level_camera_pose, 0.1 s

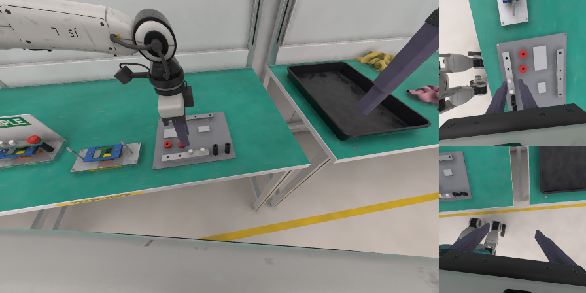R 317 158 198, 0 100 0, 100 0 -6, 128. L -108 347 289, 0 100 0, -16 0 99, 32. Base. Camera 444, 0 81 59, 100 0 0
R579540299500600500600500494128 L473587322500600500484500599032 B500500500

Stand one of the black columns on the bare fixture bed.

L486589323500600500484500599032
